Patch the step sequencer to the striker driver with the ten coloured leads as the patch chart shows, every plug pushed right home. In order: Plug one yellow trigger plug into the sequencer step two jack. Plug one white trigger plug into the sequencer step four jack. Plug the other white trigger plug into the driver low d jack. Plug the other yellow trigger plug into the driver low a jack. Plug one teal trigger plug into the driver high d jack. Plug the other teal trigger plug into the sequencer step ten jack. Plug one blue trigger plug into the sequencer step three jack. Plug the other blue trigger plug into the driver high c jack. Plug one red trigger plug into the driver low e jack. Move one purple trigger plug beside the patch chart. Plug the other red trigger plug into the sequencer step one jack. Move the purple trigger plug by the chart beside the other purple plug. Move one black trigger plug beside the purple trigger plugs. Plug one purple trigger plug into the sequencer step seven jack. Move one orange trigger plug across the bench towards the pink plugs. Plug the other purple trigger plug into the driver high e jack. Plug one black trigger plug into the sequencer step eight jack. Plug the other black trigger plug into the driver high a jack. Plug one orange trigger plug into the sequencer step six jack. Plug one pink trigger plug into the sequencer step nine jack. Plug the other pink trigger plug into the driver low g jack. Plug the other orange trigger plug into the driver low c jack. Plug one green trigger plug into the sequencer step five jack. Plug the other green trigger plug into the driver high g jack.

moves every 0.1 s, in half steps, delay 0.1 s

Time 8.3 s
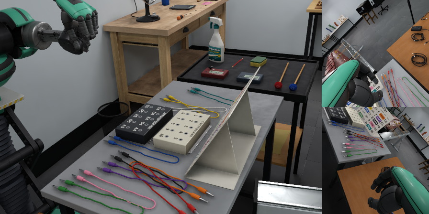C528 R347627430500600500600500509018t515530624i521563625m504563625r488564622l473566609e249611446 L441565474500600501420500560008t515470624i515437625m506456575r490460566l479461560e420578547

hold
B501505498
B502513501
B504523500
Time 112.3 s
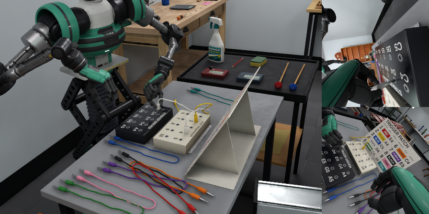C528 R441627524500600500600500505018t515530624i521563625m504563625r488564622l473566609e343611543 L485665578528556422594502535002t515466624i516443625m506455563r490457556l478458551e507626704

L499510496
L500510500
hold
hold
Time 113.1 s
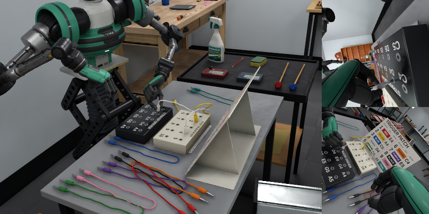C528 R441627524500600500600500505018t515530624i521563625m504563625r488564622l473566609e343611543 L485666577528556422594502535002t515466625i516443625m506455563r490457556l478458551e507627703

L499490503500498500500
L500488507
L501490512499500498500
L502498511
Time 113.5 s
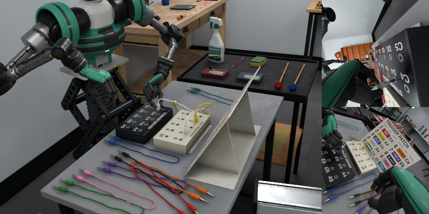C528 R441627524500600500600500505018t515530624i521563625m504563625r488564622l473566609e343611543 L485664578529556422593502536002t516466625i517443625m506455563r490457556l478458551e507626704

L502504506
L499508503
L498510501
hold
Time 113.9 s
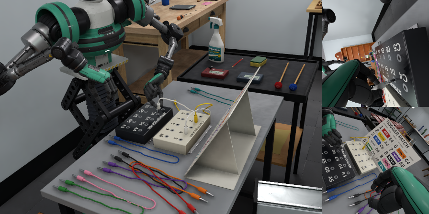C528 R441627524500600500600500505018t515530624i521563625m504563625r488564622l473566609e343611543 L485665579529555422594501535002t515466625i516443625m506455563r490457556l478458551e507625705

hold
hold
L501502502
L501496502504500502500
L500498493
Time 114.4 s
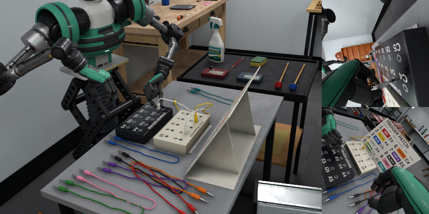C528 R441627524500600500600500505018t515530624i521563625m504563625r488564622l473566609e343611543 L485665579529556422594501535002t515466625i516443625m506455562r490457556l478458551e507625705

L499502484
L497508485
L500510493
L499512498
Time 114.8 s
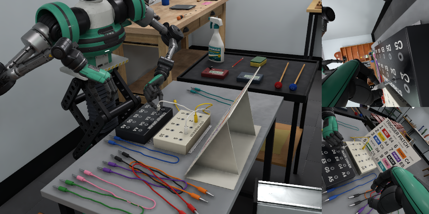C528 R441627524500600500600500505018t515530624i521563625m504563625r488564622l473566609e343611543 L485665577528557423594501535002t515466625i517443625m506455562r490457556l478458551e507627703

L499512503
hold
hold
L499508503
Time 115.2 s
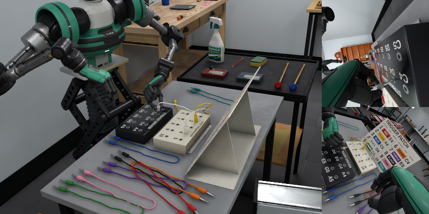C528 R441627524500600500600500505018t515530624i521563625m504563625r488564622l473566609e343611543 L485666576528556422594502535002t514466625i516443625m506455562r490457556l478458551e507627702

Lt505484495i502515494
hold
L499498506501502502500
L498492508
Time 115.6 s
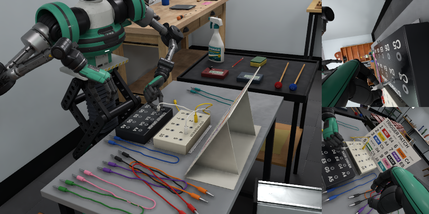C528 R441627524500600500600500505018t515530624i521563625m504563625r488564622l473566609e343611543 L485666576528556422594502535002t514466625i516443625m506455562r490457556l478458551e507627702

L499490516
L502490521
L502496518
L502504511499500498500
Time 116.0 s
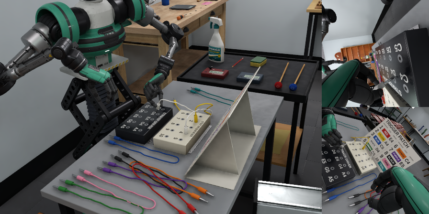C528 R441627524500600500600500505018t515530624i521563625m504563625r488564622l473566609e343611543 L486665580527557422594502535002t517467625i516443625m506455562r490457556l478458551e508624705

L499508503
L500508500
L500506500
hold
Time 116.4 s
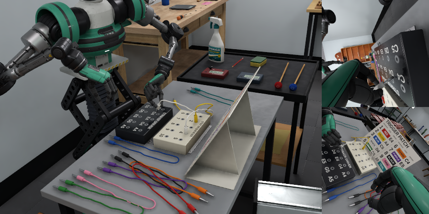C528 R441627524500600500600500505018t515530624i521563625m504563625r488564622l473566609e343611543 L486666580528556422594502535002t516467625i516443625m506455562r490457556l478458551e508625706

hold
hold
L499500503
L498494501501500502500
